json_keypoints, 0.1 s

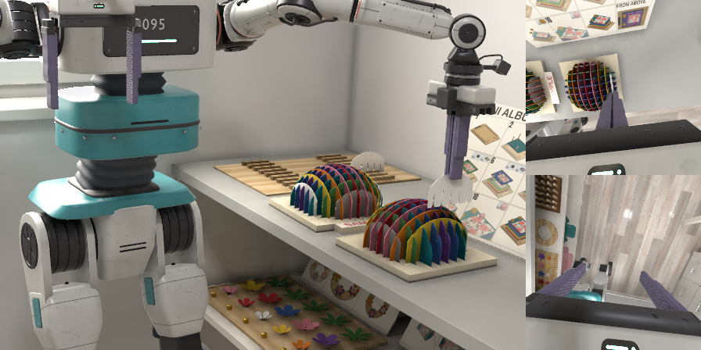R 329 -201 325, 0 0 -100, 0 -100 0, 128. L 562 412 191, 1 0 -100, 100 -5 1, 1. Base. Camera 1662 -773 573, -80 55 -25, 56 83 4
{"right": {"points": [328.6, -201.0, 445.4, 328.7, -126.5, 325.7, 328.7, -274.5, 325.1]}, "left": {"points": [560.8, 411.5, 310.6, 572.3, 411.0, 190.7, 550.9, 412.0, 190.6]}, "base": [0.0, 0.0, 0.000]}

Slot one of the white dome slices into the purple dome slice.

{"right": {"points": [328.9, -200.8, 445.2, 328.9, -126.4, 325.5, 328.9, -274.4, 325.0]}, "left": {"points": [560.8, 411.4, 280.6, 571.6, 411.0, 160.7, 551.7, 412.0, 160.6]}}
